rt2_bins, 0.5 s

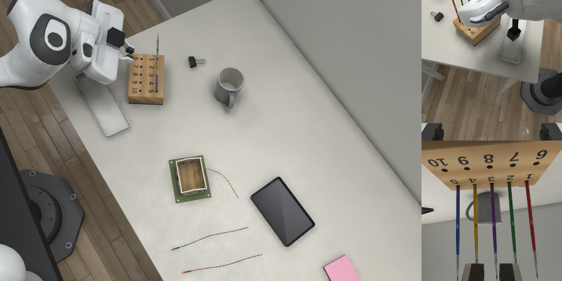R 561 52 161, 71 -38 -59, 50 86 5, 12. L 467 321 295, 18 -65 -74, -96 -29 2, 80. Camera 375 -471 1026, 28 23 -93, 87 -47 15

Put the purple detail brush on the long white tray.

0 138 124 119 115 125 136 216 128 128 128 128 128 128 0
